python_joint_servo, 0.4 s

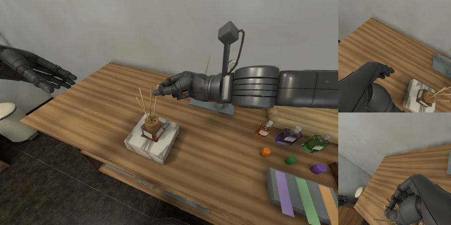R joints 126 51 -104 130 55 -34 147, 467 -4 236, 4 93 -36, 96 -14 -23, 0, tips 18 27 125, 20 39 114, 5 34 93, -10 40 66, -21 40 59. L joints 82 63 -31 108 100 -90 77, 467 238 269, -13 -75 -64, -92 -15 36, 96, tips 15 12 123, 21 -106 124, 4 -106 125, -13 -107 122, -28 -104 102. Torso joints 177. Base. Head -4 36. Camera 166 -6 458, 69 -6 -72, -8 -100 1
right.servo_j([2.200, 0.889, -1.823, 2.264, 0.960, -0.591, 2.573])
right.gripper.move(0.000)
right.move_thumb(0.018, 0.027, 0.125)
right.move_index(0.020, 0.039, 0.114)
right.move_middle(0.005, 0.034, 0.093)
right.move_ring(-0.010, 0.040, 0.066)
right.move_little(-0.021, 0.040, 0.059)
left.servo_j([1.430, 1.106, -0.543, 1.882, 1.742, -1.572, 1.345])
left.gripper.move(0.096)
left.move_thumb(0.015, 0.012, 0.123)
left.move_index(0.021, -0.106, 0.124)
left.move_middle(0.004, -0.106, 0.125)
left.move_ring(-0.013, -0.107, 0.122)
left.move_little(-0.028, -0.104, 0.102)
torso.move(0.177)
base.move(0.000, 0.000, 0.000)
head.move(-0.077, 0.632)

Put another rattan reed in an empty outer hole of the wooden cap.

right.servo_j([2.131, 0.879, -1.824, 2.273, 0.847, -0.598, 2.631])
right.move_thumb(0.018, 0.032, 0.124)
right.move_index(0.020, 0.036, 0.112)
right.move_middle(0.005, 0.034, 0.094)
left.servo_j([1.428, 1.107, -0.542, 1.883, 1.743, -1.571, 1.345])
